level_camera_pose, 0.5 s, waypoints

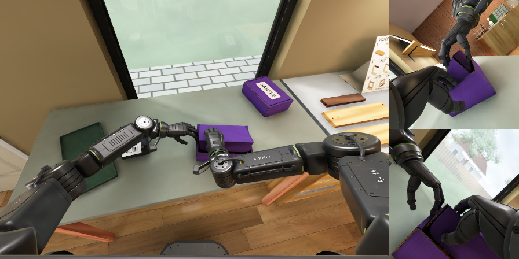R 54 549 369, -5 85 52, -8 -52 85, 49, tips 13 9 104, 18 70 105, 4 70 105, -11 66 102, -23 67 92. L -17 586 400, 52 85 7, -85 52 -11, 37, tips 13 -14 105, 18 -64 105, 3 -63 105, -11 -64 102, -24 -66 92. Base. Head 0 52. Camera 1519, 0 79 62, 100 0 0
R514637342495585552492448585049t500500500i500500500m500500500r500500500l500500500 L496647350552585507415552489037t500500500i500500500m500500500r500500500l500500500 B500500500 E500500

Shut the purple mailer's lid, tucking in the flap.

R513641340498599515491485598031t500507500i500495500m500499500r500498500 L496649350549587507414549488021i499514497 B500499500
